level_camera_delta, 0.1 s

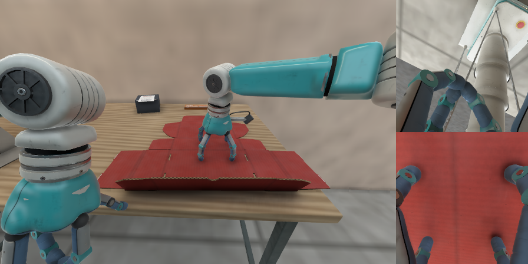R 55 266 395, 0 99 14, -71 10 -70, 113, tips 0 -63 123, 64 0 123, 0 63 123, -63 0 123. L -178 240 88, -12 93 -34, 31 36 88, 96, tips 0 102 103, 5 0 116, 0 -7 117, -5 0 116. Base. Head -2 28. Camera 1067, 0 47 88, 100 0 0

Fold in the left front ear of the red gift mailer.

R501512499501500500499t500501500i499500501m500500500r501500499 L493502529501506500485t500500500i488500491m500513491r512500491 B500500500
